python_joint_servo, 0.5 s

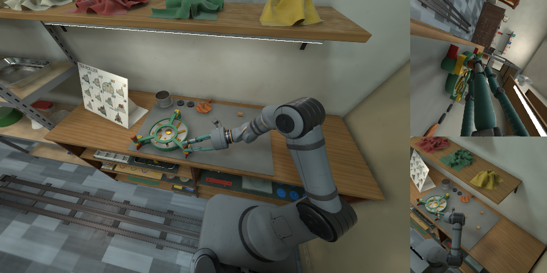R joints 65 -102 43 115 88 72 31, 351 336 109, -16 92 -35, -90 1 44, 30. Torso joints 691. Base. Camera 12 182 675, 58 11 -81, 18 -98 0
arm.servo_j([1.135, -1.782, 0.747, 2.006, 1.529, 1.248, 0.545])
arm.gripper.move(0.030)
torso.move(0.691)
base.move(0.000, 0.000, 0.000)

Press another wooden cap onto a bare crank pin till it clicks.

arm.servo_j([1.132, -1.781, 0.773, 1.999, 1.538, 1.249, 0.525])
arm.gripper.move(0.018)
